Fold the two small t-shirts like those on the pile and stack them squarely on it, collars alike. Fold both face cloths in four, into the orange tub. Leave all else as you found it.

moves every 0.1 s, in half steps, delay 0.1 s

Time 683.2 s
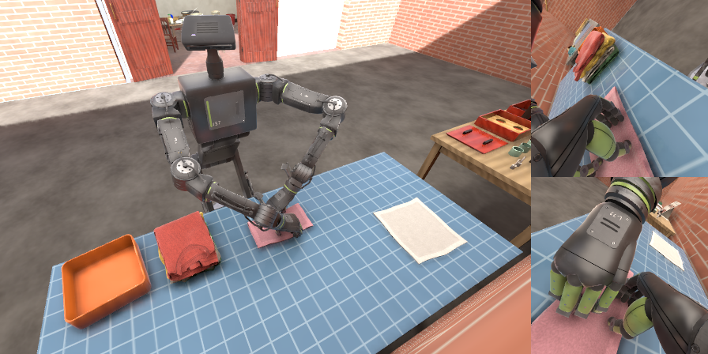C543 R520703390495599509590500543035t515521624i521572626m504572625r487573622l473574609e435634397 L512701407505599491590500544035t515478624i521428626m504428625r487427622l473425609e569616473

Li501499500
Rm500503501
Lt501499500m500499500
Rt500505500i500495500m500497501r500495500l500496500 Lt501496500i500505500m500505500r500505500l500505500
Ri500494499m500496500 Lr500506500
R496506503i500493499m500495500r500495500l500495500 Li500505500m500505500r500506500l500505500
Rt500504500i500494500m500495500r500495500l500495500 Lt500497501i500506500m500505500r500506500l500505500
Rt500504500m500496500r500495500l500495500 Li500506500m500505500r500506500l500505500
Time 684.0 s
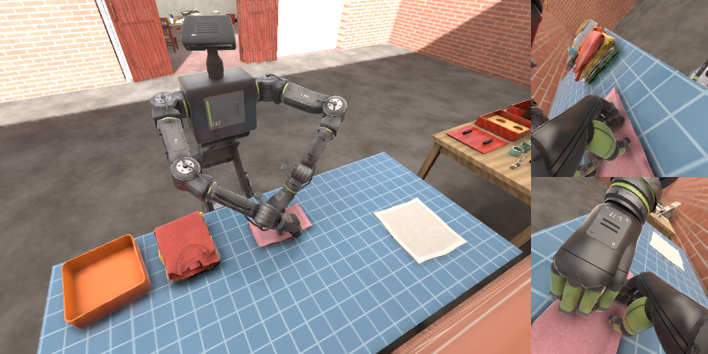C543 R520703390495599509590500543026t515525624i521566625m504566625r487567622l473569609e435634396 L511701407504599491590500544027t515475624i521432626m504433625r487434622l473431609e569617473

R498508500t500504500i500495500m500496500r500495500l500495500 Lt500496500i500506500m500505500r500506500l500505500
Rt500505500i500493500m500496500r500495500l500495500 Lt500494500i500507500m500506500r500506500l500505500
Rt500505500m500496501r500495500l500495500 Lt500493500i500507500m500506500r500506500l500505500
Rt500506500i500493500m500496501r500495500l500494500 L501508504i500508500m500506500r500506500l500505500
Rt500506499i500492499m500495500r500495500l500494500 Lt500493499i500509499m500506499r500506500l500505500
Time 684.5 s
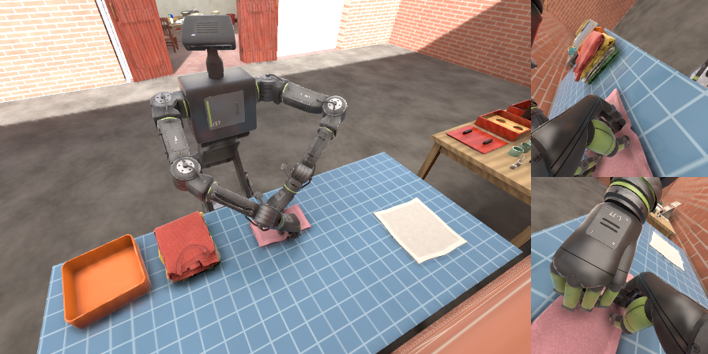C543 R520703390495599509590500543015t515529625i521559626m504560625r487559622l472561609e435634397 L511701407505599491590500544014t514469625i521439627m504441626r487444622l473439609e569616473

Rt500507499i500492499m500495500r500494500l500494500 L503510504t501493500i500509499m500506500r500506500l500505500
R496508501t499507499i499492499m499495500r500494500l500494500 Lt501493500m500506500r500506499l500505500
Rt499502500i499495499m499495500r500494500l500494500 Lt501498499i500503498m500506499r500506499l500505500
Ri499498499m500494500r500494500l500494500 L503510504m501508499l500505500
R496508499i500499499m500494499r500495500 Lt501489497i500507498m501503498l500505500
